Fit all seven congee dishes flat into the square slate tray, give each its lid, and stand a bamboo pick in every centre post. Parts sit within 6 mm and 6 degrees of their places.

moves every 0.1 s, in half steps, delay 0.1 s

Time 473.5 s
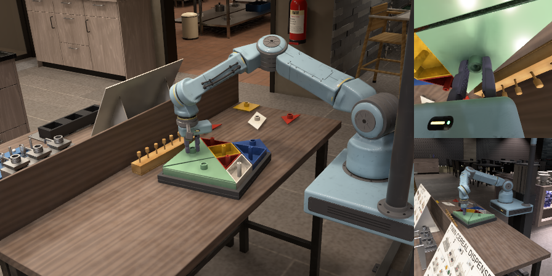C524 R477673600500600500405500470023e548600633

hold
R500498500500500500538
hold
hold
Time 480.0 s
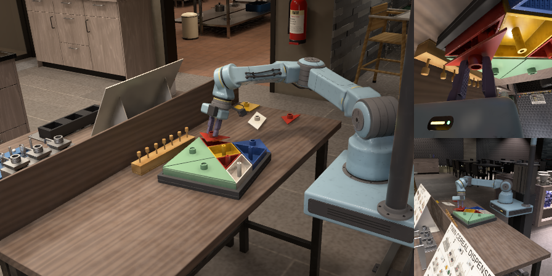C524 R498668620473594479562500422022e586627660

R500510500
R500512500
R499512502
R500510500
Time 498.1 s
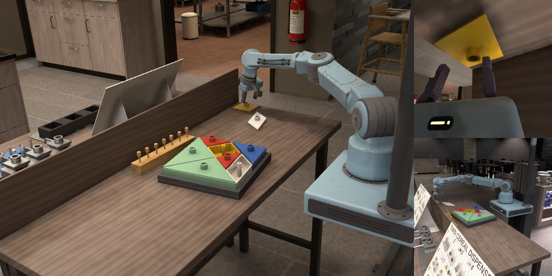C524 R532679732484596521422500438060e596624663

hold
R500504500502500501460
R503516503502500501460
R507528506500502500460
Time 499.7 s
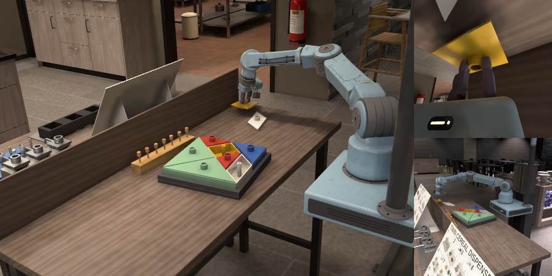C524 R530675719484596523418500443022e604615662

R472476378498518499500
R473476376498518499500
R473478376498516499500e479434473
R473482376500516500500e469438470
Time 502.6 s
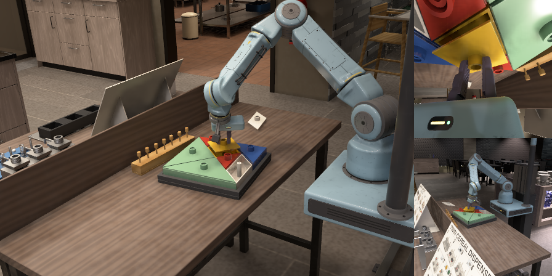C524 R503669606499596528400500496022e561572624

R500510500
R500512500
R500512500
R500510500
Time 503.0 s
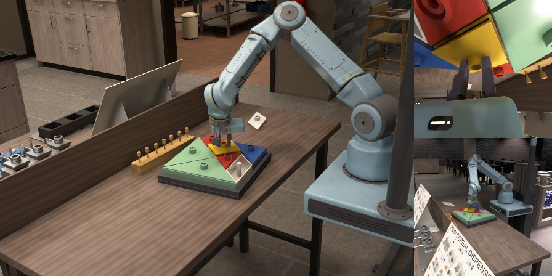C524 R503671606499596528400500496022e560573624

R500506500
hold
hold
R500500500500500500538
R500498500
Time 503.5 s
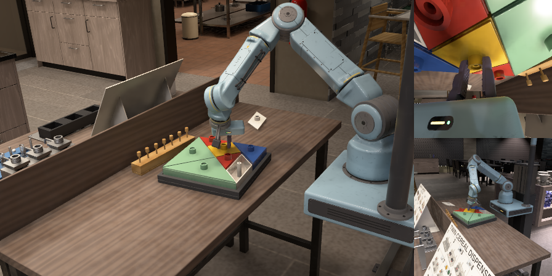C524 R503672606499596528400500496022e559574625

R500496500
R498496499
R498496499
R498490499
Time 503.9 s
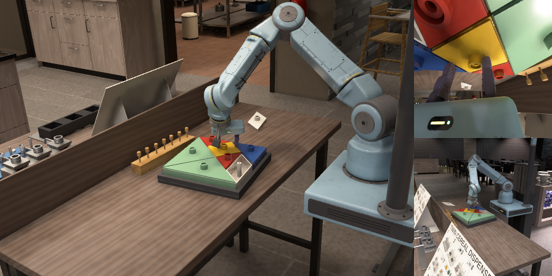C524 R503672606499596528400500496055e560574624

R499470502e513486499
R502454509e525478501
R516464544496502501500e546482521
R533488582492506500500e563498547
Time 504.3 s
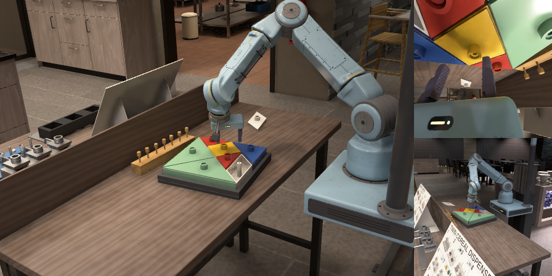C524 R503666607499596528400500496060e562571624

R543506606490508499500e572514562
R545514613490506499500e575524565
R544516615490506499500e574528563
R544518615490508499500e571532558
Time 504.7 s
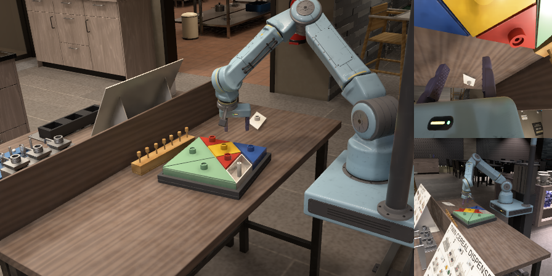C524 R512666628500598521400500500060e578573636

R545520613489508501500e568538553
R544522615489508501500e565542548
R543522612490506499500e558546544
R543522612492506500500e553548540
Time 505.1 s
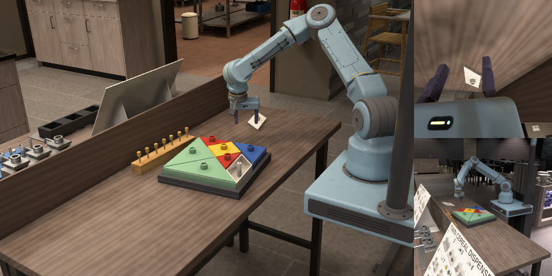C524 R522670653501599513400500506060e593581648

R544522615491508502500e548550537
R543524610489508501500e541554532
R539524603491506502500e532554528
R534522591494506500500e521548521
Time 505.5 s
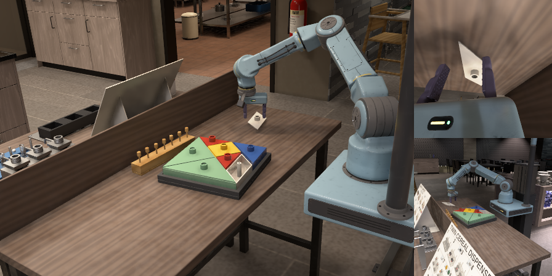C524 R532675678501600505401500511060e604593656

R526518568494506500500
R516514544
R509508521
hold
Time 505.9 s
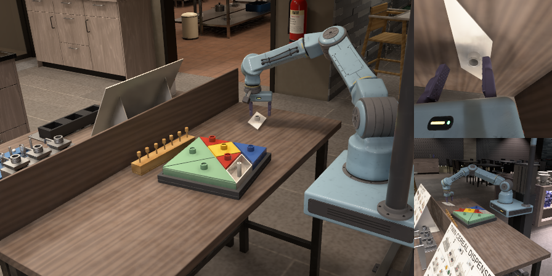C524 R539679693500600500401500514060e607601659

R500500500
hold
hold
hold
R504516499500500500460
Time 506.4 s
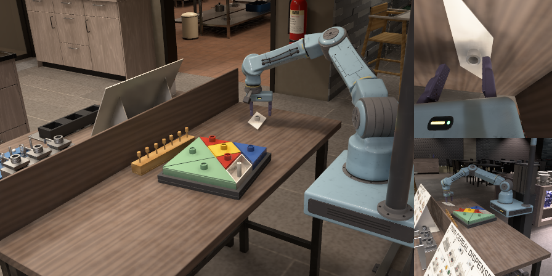C524 R539679694500600500401500514060e608602659

R509530498500500500460
R506526500500500500460
R502510501500500500460
R500500500500500500464
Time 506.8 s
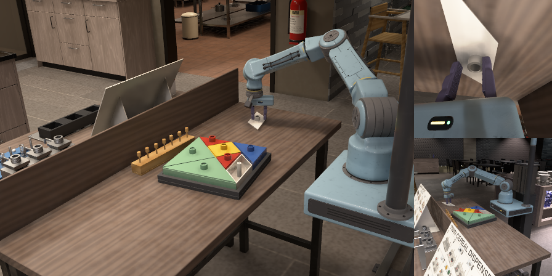C524 R540684694500600500401500514029e608604660

hold
R500496500
R499492498
R496480484
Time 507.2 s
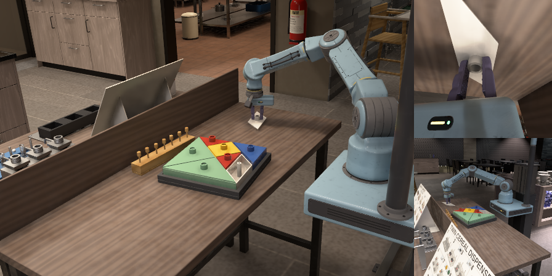C524 R540683694500600500401500514022e608604660

R493468467
R487462436500502500500
R483464408e500446479
R478466388e492446477
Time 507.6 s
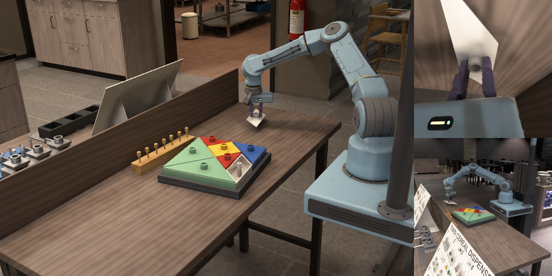C524 R538677683500600500401500516022e609597658

R477470383498502499500
R476470379
R476472379
R476474379500502500500e466452465
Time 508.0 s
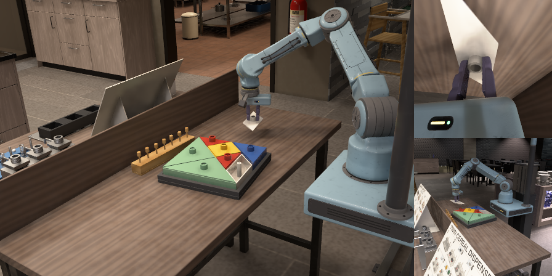C524 R532670657500600500401500517022e605584652

R476476381
R476476381498502499500
R475476376
R475478376
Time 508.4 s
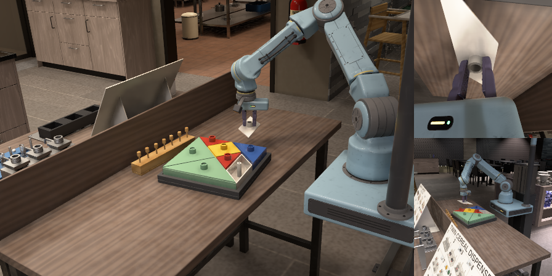C524 R526665631500600500402500518022e596573643

R474480378500502500500e445466451
R476484381e443474451
R476486379e441476446
R475488376500502500500e435478442
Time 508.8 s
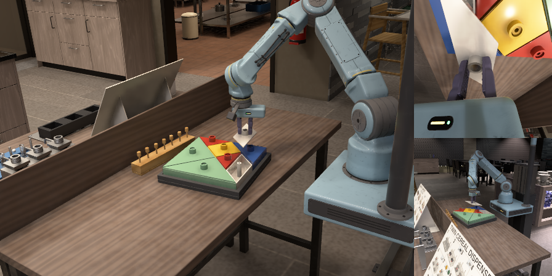C524 R520661604500600500402500519022e584565632

R476496379
R479508390498502499500
R481518407
R487528442
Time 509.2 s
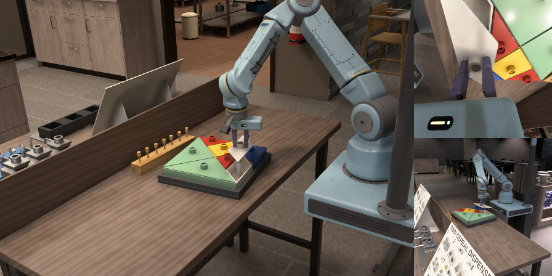C524 R515661579501600500402501521022e569562619

R494532476
R499522496
hold
hold
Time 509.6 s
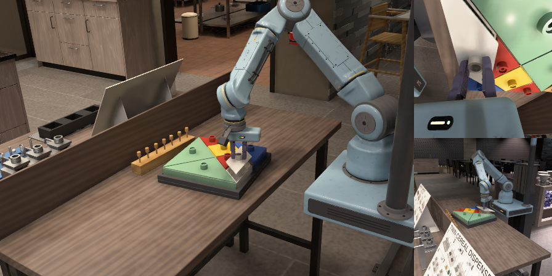C524 R513667574501600500402501521022e561565615

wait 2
R502502501
hold
R500506500
R500510500
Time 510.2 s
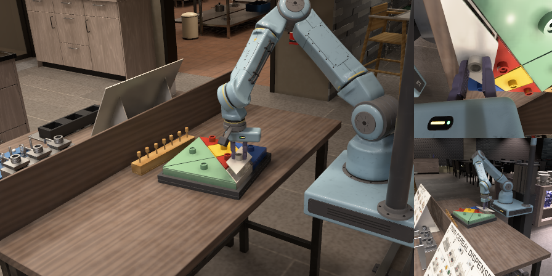C524 R514667574501600500402501521022e561565616

R500512500
R500510500
R500510500
R500512500
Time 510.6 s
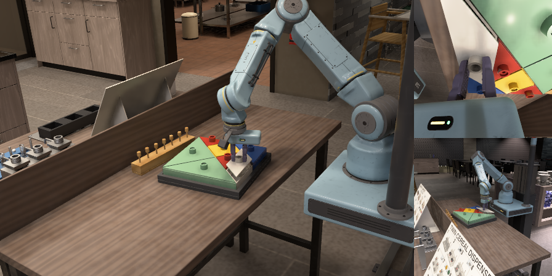C524 R513669574501600500402501521022e560566616

R500512500
R500510500
R500508500
R500508500
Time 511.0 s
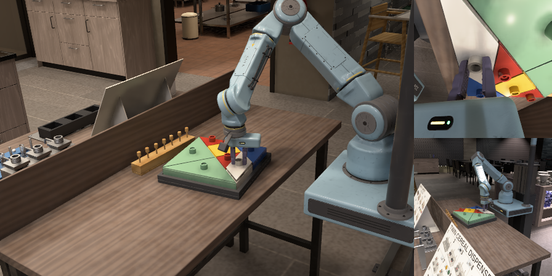C524 R513672574501600500402501521022e558567616

R502508501
hold
R500500500
hold
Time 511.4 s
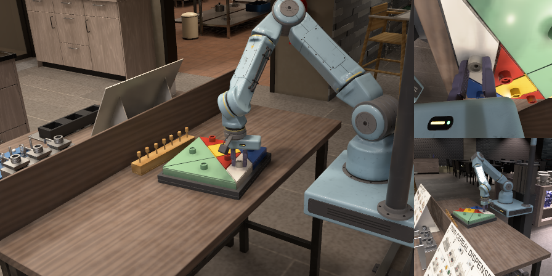C524 R514673574501600500402501521022e557568616

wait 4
R500500500500500500528
hold
R500498500
R500496500
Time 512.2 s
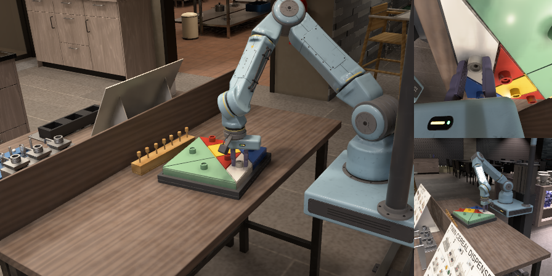C524 R514673574501600500402501521031e557568616

R498496501
R498496501
R498492499
R500472500
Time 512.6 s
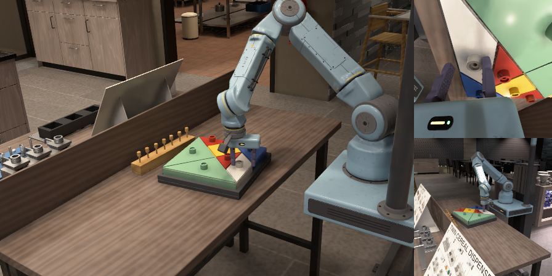C524 R513672574501600500402501521050e558568616

R496454507502496501500
R476458535502482501500
R454474568500466500500
R441488589498456499500
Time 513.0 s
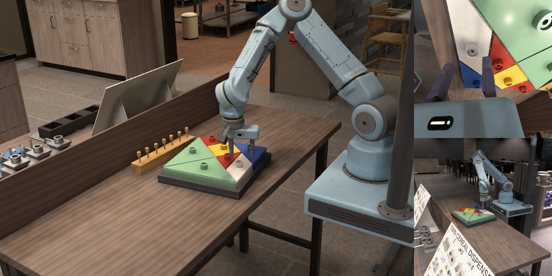C524 R511664577500600501401500515050e562565617

R438496595500452500500e504564568
R434502600502450501500
R432504599500448500500
R433504597500448500500
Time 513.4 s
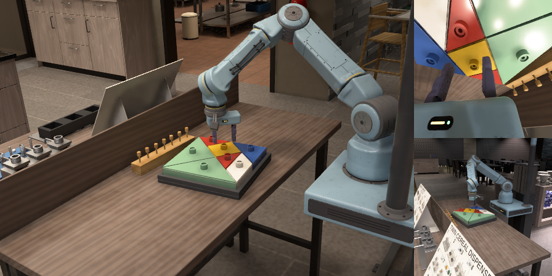C524 R498663598501600500402501479050e564578631

R434508600501450502500
R434508600501450502500
R435508596502452501500e472576519
R439510589502456501500
